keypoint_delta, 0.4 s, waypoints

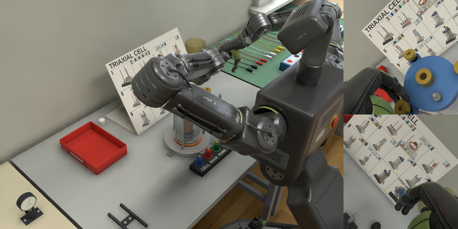R 226 765 1282, 1 100 -1, -91 2 42, 38, tips 15 20 125, 23 73 125, 6 74 125, -10 40 66, -22 39 60. L 49 737 1000, 1 100 -5, 76 -4 -65, 18, tips 17 -29 125, 25 -61 125, 6 -65 125, -10 -41 59, -21 -40 54. Base. Camera 965, 0 62 79, 100 -1 0

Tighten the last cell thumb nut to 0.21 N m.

R500499499504501499496501503i500500500m500501500r500500499l500500500 L502500498470500500523500498t501473491i497513496m500513495r500499498l500499499 B500500500
